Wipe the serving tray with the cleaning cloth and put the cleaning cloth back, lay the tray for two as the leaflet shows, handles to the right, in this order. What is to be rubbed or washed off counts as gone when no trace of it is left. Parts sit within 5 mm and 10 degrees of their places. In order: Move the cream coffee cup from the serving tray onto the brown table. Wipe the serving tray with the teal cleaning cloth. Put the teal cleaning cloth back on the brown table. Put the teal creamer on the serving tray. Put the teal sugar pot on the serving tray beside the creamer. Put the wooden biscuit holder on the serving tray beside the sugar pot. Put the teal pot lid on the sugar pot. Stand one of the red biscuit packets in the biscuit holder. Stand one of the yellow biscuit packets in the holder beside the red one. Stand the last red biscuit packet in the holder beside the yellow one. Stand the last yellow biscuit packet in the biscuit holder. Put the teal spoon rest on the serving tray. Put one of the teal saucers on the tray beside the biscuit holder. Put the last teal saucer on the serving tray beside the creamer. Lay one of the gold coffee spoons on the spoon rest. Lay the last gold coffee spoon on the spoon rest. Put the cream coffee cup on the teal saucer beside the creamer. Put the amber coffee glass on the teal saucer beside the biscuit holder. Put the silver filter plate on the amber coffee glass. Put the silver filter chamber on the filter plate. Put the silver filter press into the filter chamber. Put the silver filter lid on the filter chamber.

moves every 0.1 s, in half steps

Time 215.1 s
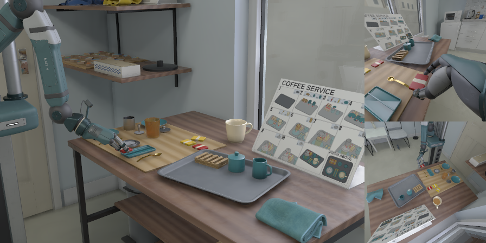C517 R443630590550573547570499428034t516512625i514576625m506545562e379508585

R526498505483486501500
R537496507475480501500
R543496510472478501500
R546496510472478501500
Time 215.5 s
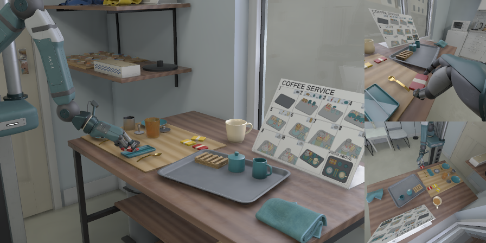C517 R450629591544580541578488439034t516512624i514576625m506545562e379508586

R546496510472478501500
R544494508470476500500
R544494508470476500500
R546496510470476500500
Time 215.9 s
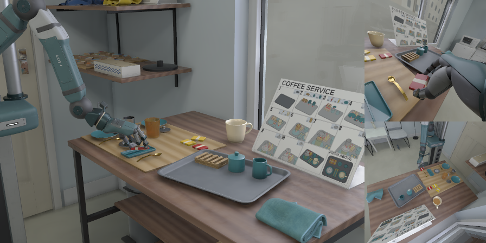C517 R459629592538588530587478456034t516512625i514576625m506545562e380509587

R544496511470476500500
R543496510470476500500
R543496510470476500500
R546496510470476500500t502512499
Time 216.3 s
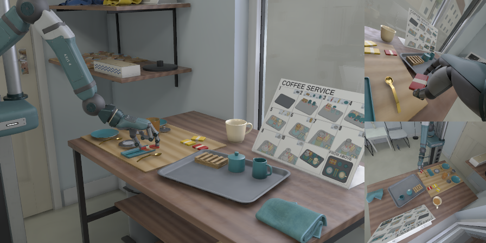C517 R469628594533593516593470478034t516512625i514576625m506545562e382511589

R544498511472478498500
R544498511472478498500
R544496511470476500500
R543496510469476498500
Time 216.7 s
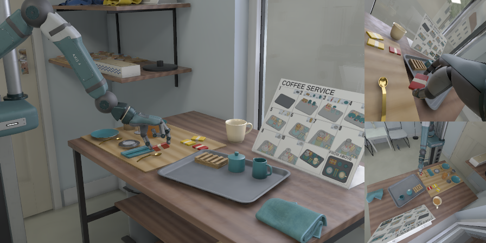C517 R478628596532595501595468500034t517512625i514576625m506545562e385514590

R543498510470476497500
R543498510472478498500
R541498511472478498500t499512499
R543496513470476497500
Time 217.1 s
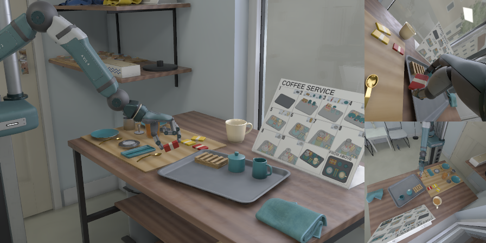C517 R486628597534593488593469520034t517512625i514576625m506545562e388518592

R541498511470476497500
R543498510470478497500
R543500510470478497500
R543500510470478497500
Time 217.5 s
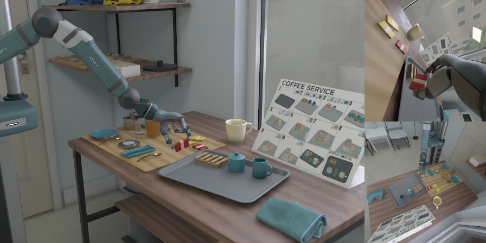C517 R496627598539588473586475544034t516512625i514576625m506545562e391523593

R541500511470478497500
R541498511470478497500
R541498511470478497500
R543500510470478497500
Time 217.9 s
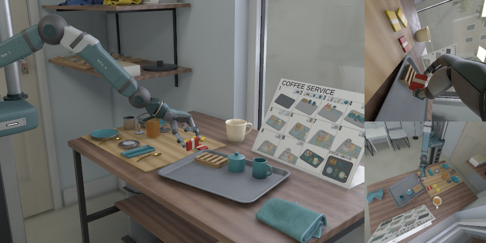C517 R506627600546580461577485562034t516512625i514576625m506545562e394529595

R543500510469478495500
R539500509472480495500
R531500507476484497500
R520498505486490498500
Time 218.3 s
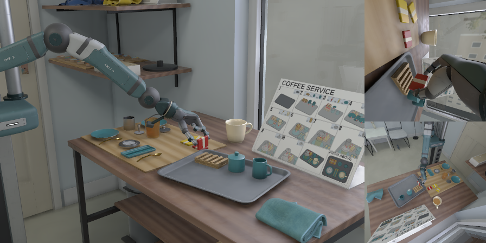C517 R514627601554570453567498574034t516512625i514576625m506545562e397536596

R510498504493494499500
hold
R501500501
hold
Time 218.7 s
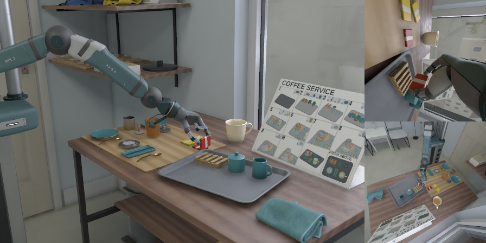C517 R515627602555568452565500576034t516512625i514576625m506545562e398537597

hold
hold
R495508512499496499500
R489516523
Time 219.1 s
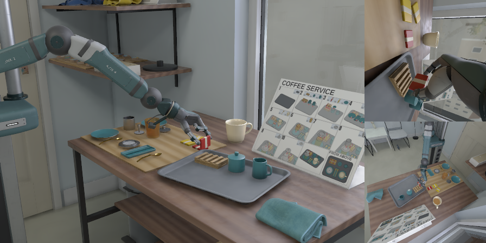C517 R515628603556568453564500577034t516512625i514576625m506545562e398537597

R491526522499496499500
R496530510
R497526503
R499518501
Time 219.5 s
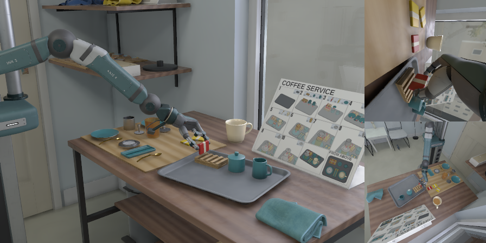C517 R514633605557567453563500577034t516512625i514576625m506545562e399540598

R500508500
R500504500
hold
hold
hold
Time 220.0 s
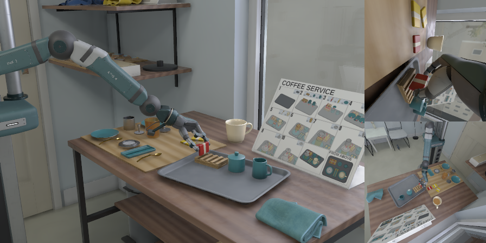C517 R514634606557567453563500577034t516512625i514576625m506545562e399541598

R500502500
R501504499501500501500
R501510499
R499514499
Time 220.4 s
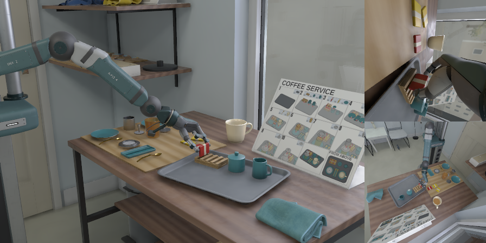C517 R514636605557568453564500577034t516512625i514576625m506545562e399542598

R499520499500500500500
R500522500
R500516500
hold
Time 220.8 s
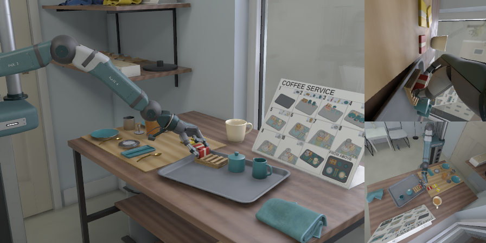C517 R514639605557568453564500577034t516512624i514576625m506545562e400545598

hold
Rt501509499i501492499
Rt500503500i500497500
Rt500499500i500501500
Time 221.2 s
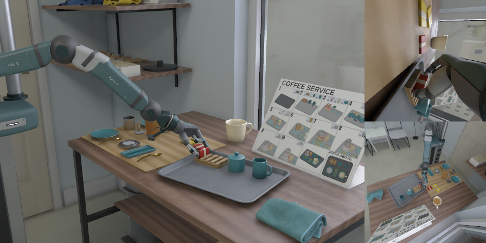C517 R514639605557568453564500577034t516511624i514576625m506545562e400545598

Rt500497500i500503500
Rt500495500i500505500
Rt500492500i501511500m500499505
Rt500496500i501509500m500498507
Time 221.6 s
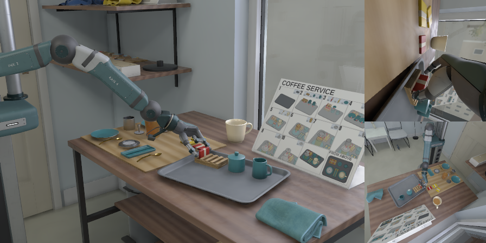C517 R514639605557568453564500577044t516505625i514585626m506544565e400545598

Rt500499500i501505500m500499509
R500496500m500500506
R500488500m500500505
R500478500t499501500m500500503
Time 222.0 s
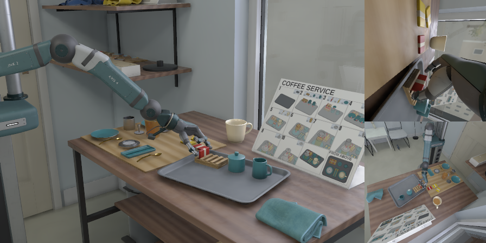C517 R514638605557568453564500577045t516505625i515587625m506543572e400544598

R499474507507504501500
R499476516516508504500t500499500
R499484524523514505500t500504500i500496500
R498492528530516506500t500503500i500498500
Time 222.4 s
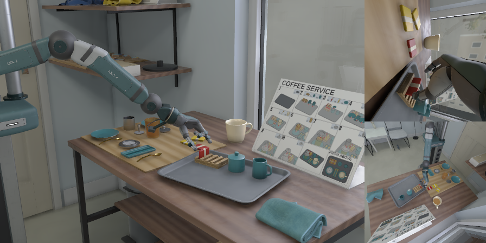C517 R514634608553573457568494573044t515506625i515587625m506543574e399541599

R498496531533518506500i500496500
R498496534533520506500t500499500i500499500
R498498534533518506500t500500499i500501500
R498498534533518506500t500500499
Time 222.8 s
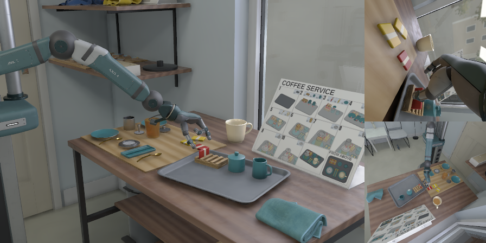C517 R513634616545584469577481561041t515508624i515584625m506543574e399541601

R498498531531520507500t500501500i500501500
R498498531531520507500
R498498534531520507500t500500501
R498498534531520507500
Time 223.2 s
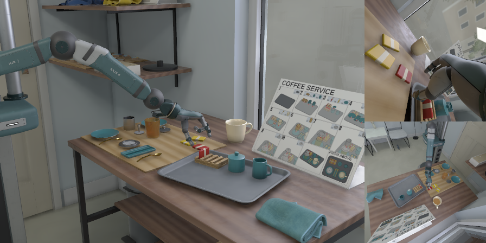C517 R513634623537592484586473544041t515509624i515585625m506543574e399542603

R497498533531520507500
R498500531531520507500
R498498531531520507500
R498498531531520507500
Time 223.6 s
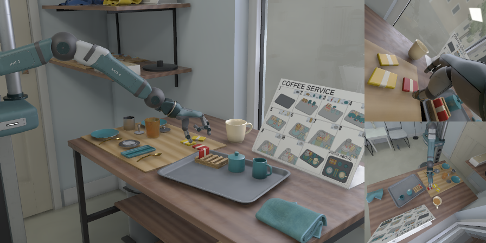C517 R512634631530595503593470522041t515508625i515585625m506543574e399543605

R497498533531520507500
R497500533531520510500
R498500531531520510500
R498500531530520509500
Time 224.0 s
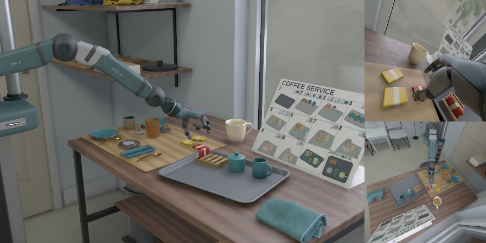C517 R512633638525595521597474501041t515508625i515585625m506543574e399544607

R495502531530520509500
R497502533530520509500
R497502533530520509500
R497504533531520510500
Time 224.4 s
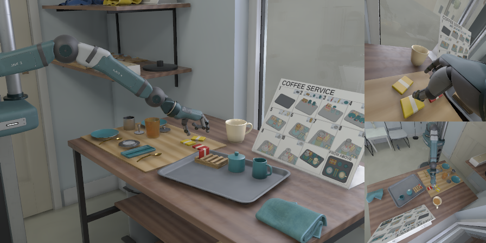C517 R511634645523590538597483482041t515508625i515585625m506543574e399546609

R495506531531522510500
R495508531530520509500
R497514530527518509500
R498518526523516508500
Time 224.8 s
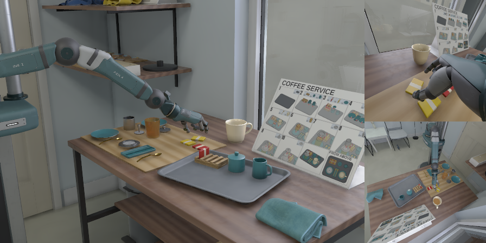C517 R511636652524582552594495466041t515508625i515585625m506543574e399548612

R499516516514510505500
R499512507509506503500
R499508501
hold
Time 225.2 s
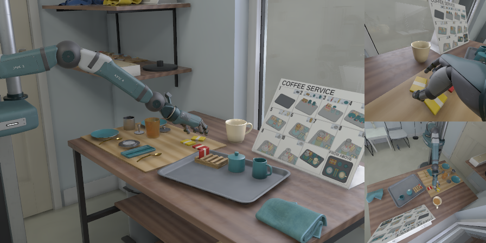C517 R511638654524579556592498462041t515508625i515585625m506543574e399551613

R500502500
hold
hold
hold
R500512500
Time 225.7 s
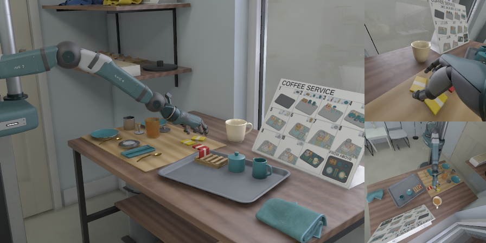C517 R511639654525579556592498462041t515508625i515585625m506543574e399551613

R503526500
R503530500
R501524499
R499512499
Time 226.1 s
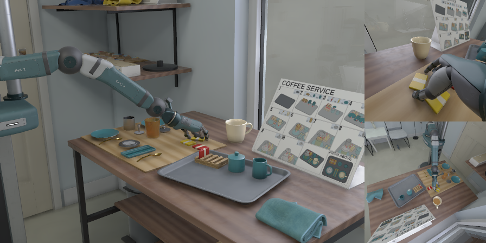C517 R511644654525579556592498462041t516508625i515585625m506543574e400556613

R499506499
Rt499503500i500495500
hold
Ri500495500
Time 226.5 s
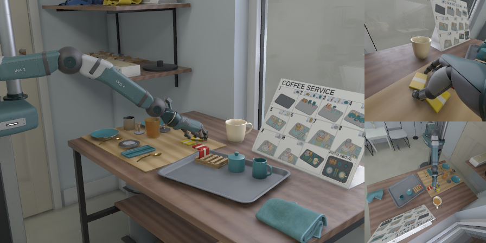C517 R511644654524579556592498462038t516509625i515582625m506543574e400556613

Rt499503500i500495500
Rt499503500i500495500
Rt499503500i500495500
Rt499504500i500498500
Rt499503500i501497500
Rt499507499i501493499m500500498
Rt499511499i501490498m500500497
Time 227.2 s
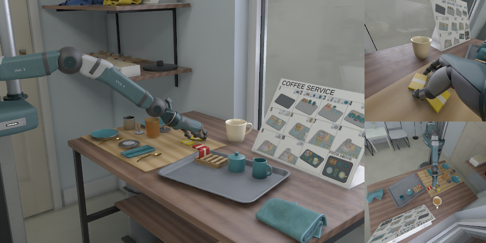C517 R511644654524579556592498462035t517510625i515576626m506543574e400556613

Rm500500497
Rt499512499i501490498m500500497
Rm500500497
Rm500500497
Rm500500497
R500498497
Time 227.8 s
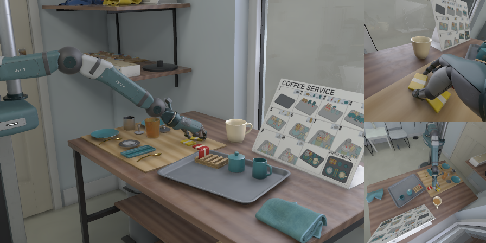C517 R511644654524579556592498462034t517510624i516574625m506544568e400556613

R501472496499500499500m500500497
R503442491496496496500
R502418483487490493500t500512499m500500497
R502414474478486491500
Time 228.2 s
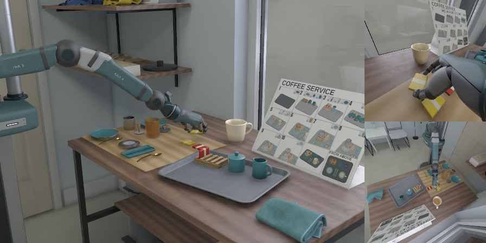C517 R511634653525581553593494465033t515511624i516575625m506544565e399548612

R505430469473482491500
R504454466470480491500t501512499i500490499m500501499
R506472467470480488500
R506484467470480488500
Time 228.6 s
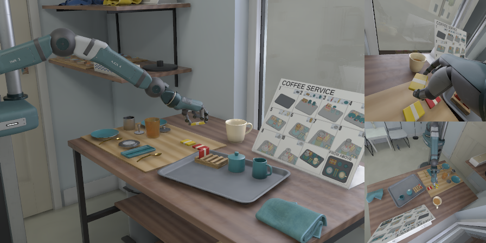C517 R512623645525589539596482480034t515511624i515575625m506544563e397540609

R506490464469480490500
R506496464469480490500
R504498466469480490500
R503498467469482490500
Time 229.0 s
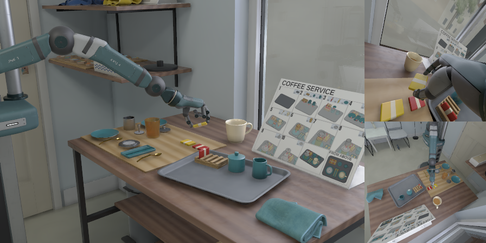C517 R513622638527594522596472500034t516511624i515575625m506544563e397538606

R504498466469482490500
R504500466469482490500
R504500466469482490500
R503500467469482490500
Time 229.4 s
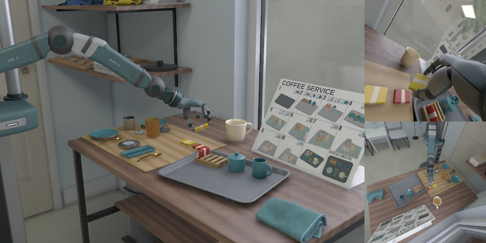C517 R515622630533594505592467519034t516511624i515575625m506544563e397537604

R504500466469482490500
R503500465467482491500
R503500465469482493500
R502500466467482491500
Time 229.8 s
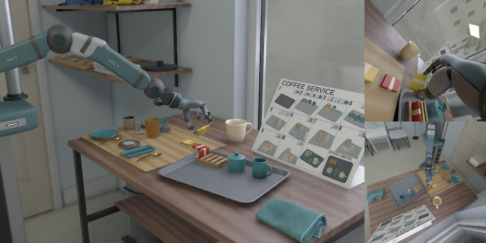C517 R516622622539591487586468539034t516511624i515575625m506544563e397536602

R503502467467482491500
R504502466467484491500t502511499
R503502465469484493500
R503504465467484491500
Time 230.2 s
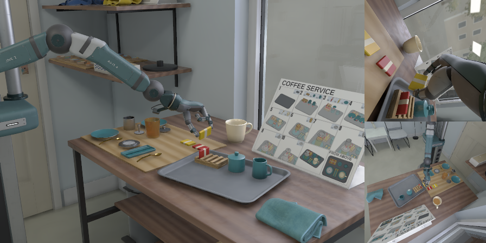C517 R517622616546585474580473554034t516511624i515575625m506544563e397536600

R503506465466484493500
R503512465466484493500
R503518465466484493500
R503524465469486493500
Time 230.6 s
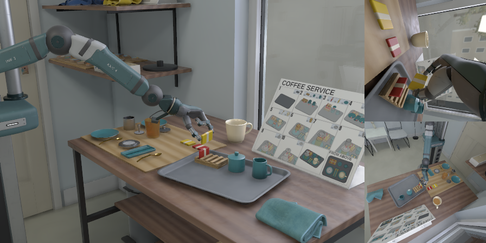C517 R518624607556572459570486570034t517511624i515575625m506544563e398538598

R503538467470488494500
R503548473476490494500
R501540484484494496500
R500522494
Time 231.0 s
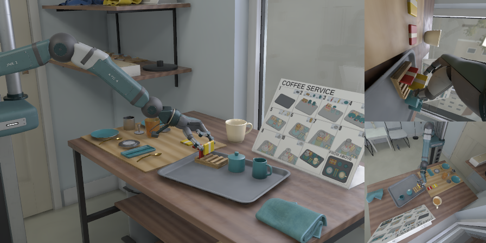C517 R518632601561563452564496577034t517511624i515575625m506544563e400543597

R499508499t499511499
hold
R500502500
R500502500500500500500
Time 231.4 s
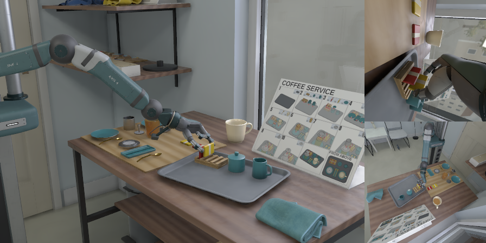C517 R518634601562562452564496577034t516512624i515575625m506544563e400544597

hold
hold
hold
R499502501497498494500
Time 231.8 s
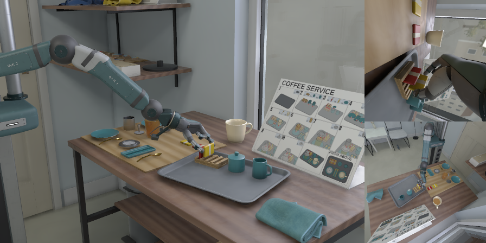C517 R518634601562562452564496577034t516512624i515575625m506544563e400545597

R497506503495496490500
R496512504497498492500
R499514501
R500518500
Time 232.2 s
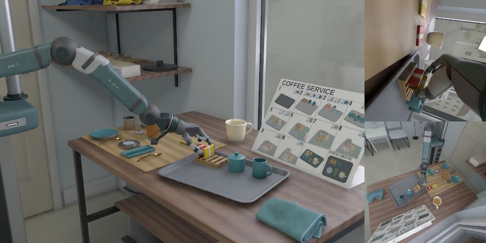C517 R518636602565558452562495578034t516512624i515575625m506544563e401546597

R500520500
R500516500
hold
hold
hold
